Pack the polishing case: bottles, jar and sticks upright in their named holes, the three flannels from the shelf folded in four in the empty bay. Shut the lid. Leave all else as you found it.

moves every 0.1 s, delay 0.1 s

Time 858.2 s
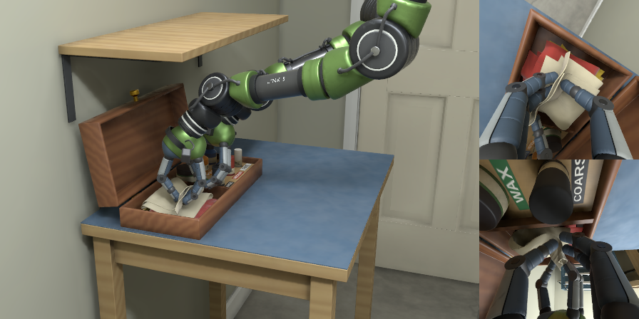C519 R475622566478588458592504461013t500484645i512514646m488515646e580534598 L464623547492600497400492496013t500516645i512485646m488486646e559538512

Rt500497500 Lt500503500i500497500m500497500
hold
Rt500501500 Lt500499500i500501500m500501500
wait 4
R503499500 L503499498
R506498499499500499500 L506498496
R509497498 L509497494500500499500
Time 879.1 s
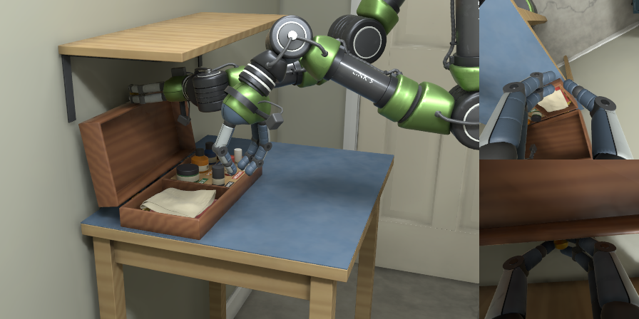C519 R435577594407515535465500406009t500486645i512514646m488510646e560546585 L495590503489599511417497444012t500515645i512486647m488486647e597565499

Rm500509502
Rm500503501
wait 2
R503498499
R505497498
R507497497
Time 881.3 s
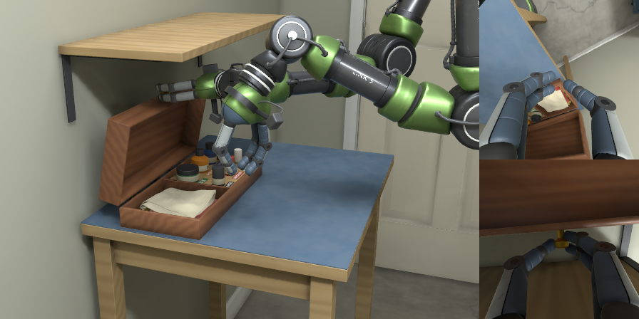C519 R455574587408517535465500406011t500487644i512515646m488516647e578557587 L495590503489599511417497444012t500515645i512486647m488486647e597565499

hold
hold
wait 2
R504499498500499499500
R507499497
R510500495499500499500
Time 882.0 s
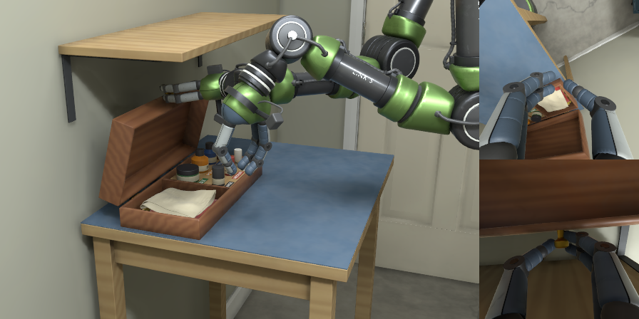C519 R457575586408517535465500406011t500487644i512515646m488516647e580558588 L495590503489599511417497444012t500515645i512486647m488486647e597565499

R513501494499500499500
R516502493499500498500
R519503492
R520504492499500498500
R520504492499500498500
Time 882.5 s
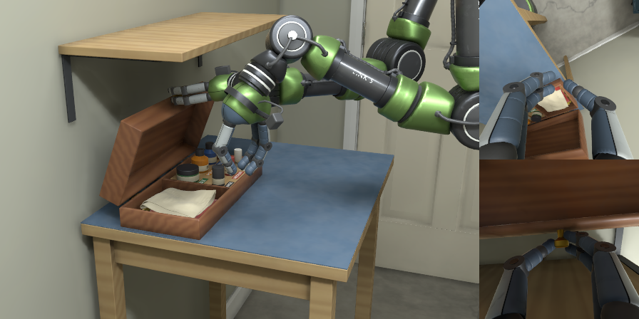C519 R463576584408520534465500406011t500487644i512515647m488516647e585560588 L495590503489599511417497444012t500515645i512486647m488486647e597565499

R518504492499500498500
R516504493499500498500
R513503494
R511502495499499499500
R507501497
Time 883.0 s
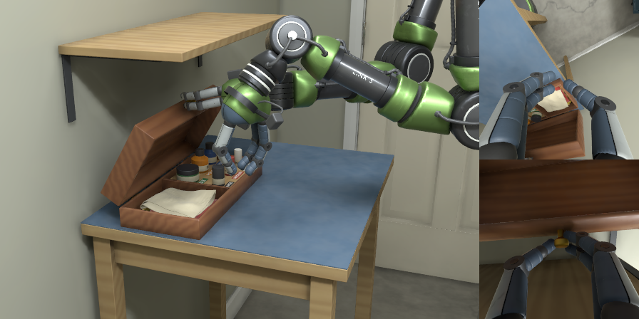C519 R469578581409523534465500406011t500488644i512515647m488516647e589561589 L495590503489599511417497444012t500515645i512486647m488486647e597565499

hold
R502498499500500500500
R501498499
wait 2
R502499499t500497501i500500501m500493499
R503499498i500499500
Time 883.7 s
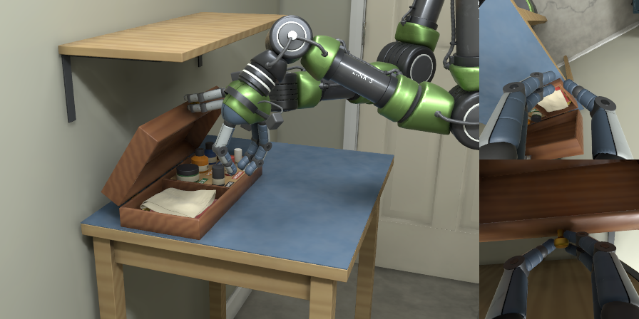C519 R470579581409523534465501406011t500488644i512515647m488516647e589562589 L495590503489599511417497444012t500515645i512486647m488486647e597565499

R504500498t500498501i500499500
R505501499499500499500i500499499m500495500
R506501499m500495500
R507502499m500495500
R509503498499500499500t500504499i500496499m500499499
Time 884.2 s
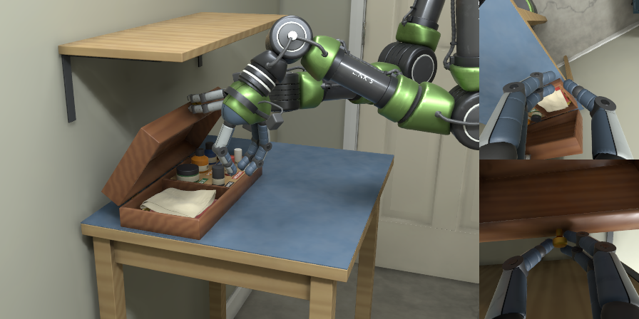C519 R472579580409524534465500406010t500484646i512516647m488507647e590562589 L495590503489599511417497444012t500515645i512486647m488486647e597565499

R510503498t500508497i500492498m500497498
R510504497499500498500t500507497i500493498m500498498
R509504497i500492498m500498499
R508503498t500504499
R506503499500500499500t500503499i500497499m500498499
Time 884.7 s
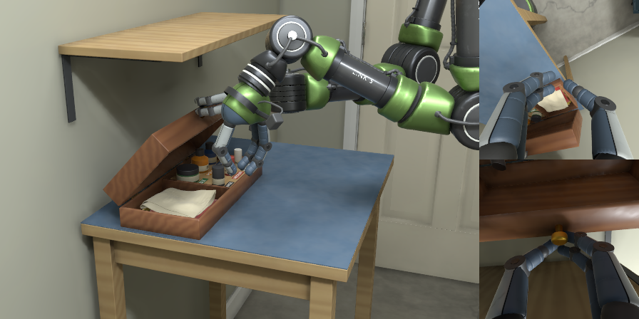C519 R475581579410527533465500406000t500491643i512509645m488504645e593563590 L495590503489599511417497444012t500515645i512486647m488486647e596565499

R504502500t500504499i500497499m500497499
Rt500505498i500496499m500496499
Rt500506498i500496499m500495499
Rt500507497i500495498m500493497
R501499501t500508496i500495498m500492496
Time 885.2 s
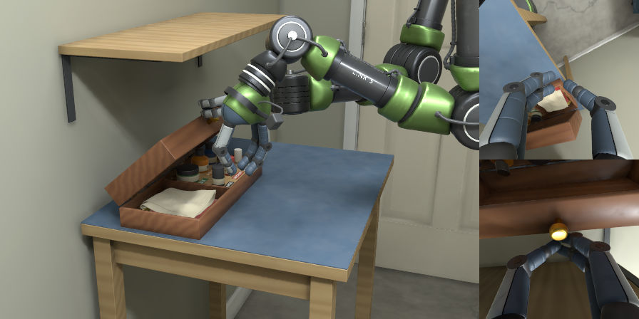C519 R476582578410527533465500406000t500495642i512505644m488502645e593563590 L495590503489599511417497444012t500515645i512486647m488486647e596565499

Rt500505498i500497499m500494497
Rt500499501i500502502m500499500 L501499501
Rt500496502i500504502m500501501 L497502502503500499500
Rt500496503i500503503m500502502 L492504504507501498500
Rt500500502i500499501 L486508506511502497500
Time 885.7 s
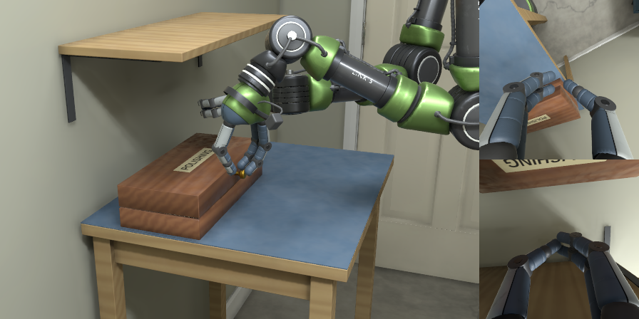C519 R476582578410527533465500406000t500493644i512506645m488503645e593563590 L494590503490599513417499444012t500515645i512486647m488486647e595566499

Ri500497501 L482510508514503496500
Rt500501500i500499500m500499500 L480512509516504495500
Rt500506497i500495498m500494497 L479512509517504495500
Rt500512494i500491496m500490495 L479512509518504496500
Rt500513493i500490495m500489495 L479511509518503496500
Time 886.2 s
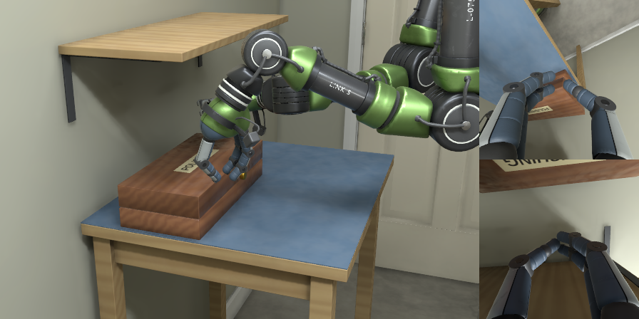C519 R476582578410527533465500406000t500494644i512504646m488503646e593563590 L486595507497594535415516450012t500515645i512486647m488486647e584567500

Rt500507497i500495498m500494498 L479512510517503496500
Rt500499500i500501500m500499500 L478512510517503496500
Rt500499501 L478512510517503496500
L478512510517503495500
L479512509517503495500
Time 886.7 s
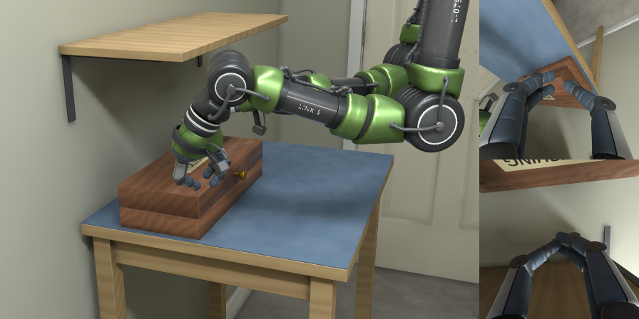C519 R476582578410527533465500406000t500494644i512504646m488502646e593563590 L476601512505581558414534461012t500515645i512486647m488486647e571566499

L479513510517504495500
Rm500499499 L479513510518503496500
L479513510518503496500
L478512510517503496500
L478512510517503496500
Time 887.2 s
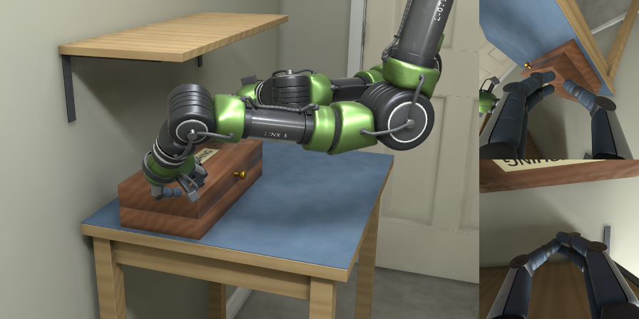C519 R476582578410527533465500406000t500494645i512504646m488503646e593563590 L467606516514562577416548477012t500515645i512486647m488486647e557563495

L480512514516503496500
L483512518516503496500
L492509524512502497500
L501505528507501498500
L508501527
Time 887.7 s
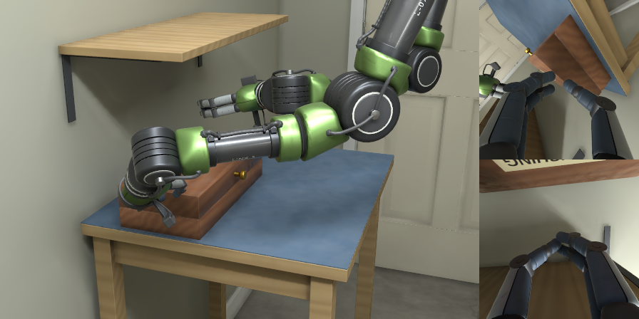C519 R476582578410527533465500406000t500494645i512504646m488503646e593563590 L459611524521542588418557493012t500515645i512486647m488486647e545559493

L509499522
L507499514
hold
L504500508t500498500
hold
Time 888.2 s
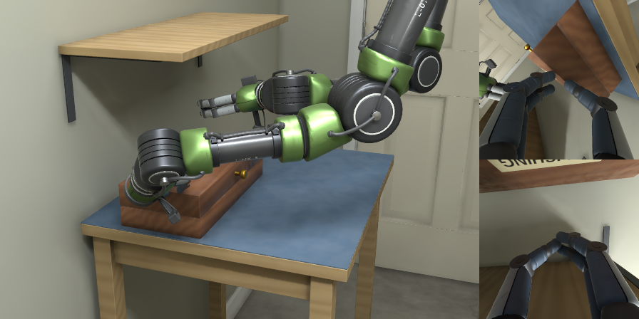C519 R476582578410527533465500406000t500494645i512504646m488503646e593563590 L461611529521541589418557493013t500516645i512486647m488486647e548561495

hold
Lt500498501
hold
R502499501m500499500
R508499504499500498500t500489504i500511504m500511504 L502495499
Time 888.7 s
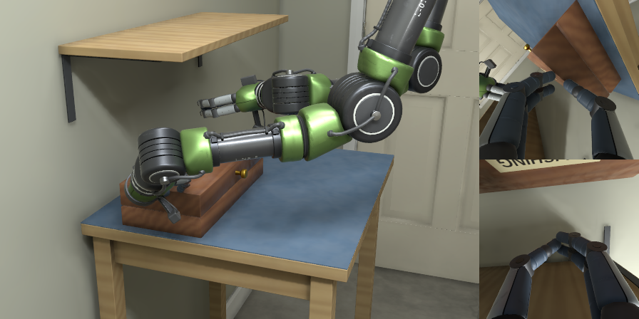C519 R476582578410527533465500406000t500494645i512504646m488503646e593563590 L461611530521541589418557492012t500515646i512486647m488486647e548561495

R516499509498500495500t500463508i500535508m500534508 L499489491
R526499514497500492500t500441503i500553505m500559503 L498481480499501501500
R533499517496500489500t500444496i500555497m500555497 L499475470497500502500t500500499
R538499518495500488500t500464493i500539493m500540493 L508473465493499503500
R539499518495500487500 L517476467489498504500
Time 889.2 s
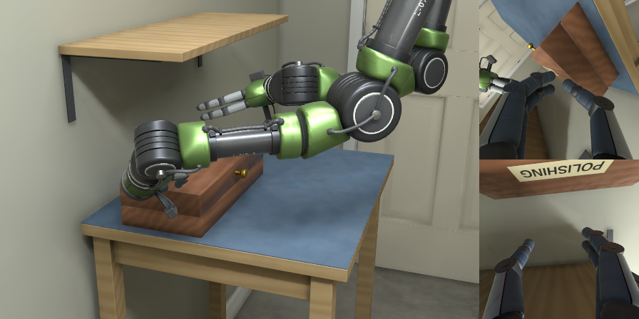C519 R485582583413538532465500406108t500435649i512560651m488560651e602565596 L460605523521543588417556492011t500514646i512486647m488486647e548561493

R530499514496500490500 L518483477490498503500t500501500
R517499509 L512491488494499502500
L505496497
hold
hold
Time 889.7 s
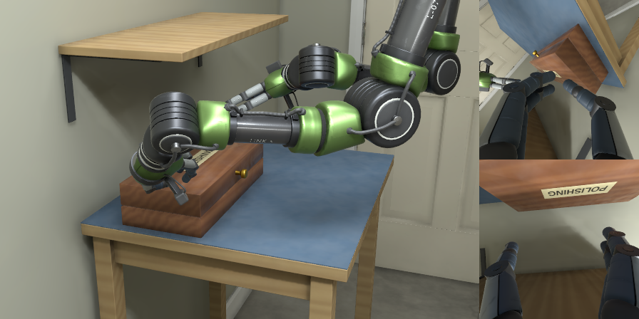C519 R494582587418548530466500406126t500425646i512573647m488574647e607566599 L465600515517553583416552484012t500515645i512486647m488486647e554563493

hold
R515499507498501496500 L512493491494499502500t500507500i500494500m500493500
R528498514497500491500 L522487482488498504500t500515500i500485500m500484500
R538498520495500488500 L530482475484497506500t500522500i500478500m500477500
R540499521495500487500 L532480473484497506500t500526500i500474500m500474500
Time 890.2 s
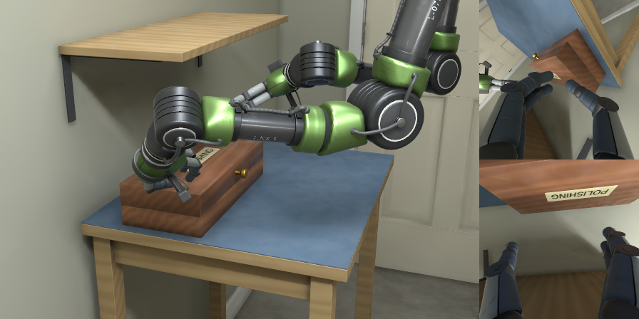C519 R499582590421554529465500406126t500425646i512573647m488574647e611567602 L469598511515560579415548479031t500525646i512477647m488477647e560564494

R540499521495500487500 L532481473484497506500t500527500i500472500m500473500
R538500520495500487500 L531482473484497506500t500527500i500472500m500472500
R536500518495500487500 L528484474484498505500t500524500i500472499m500477500
R533499517496501488500 L526485477485498505500t500520500i500478499m500482500
R528499514497501490500 L522487481488498504500m500487499
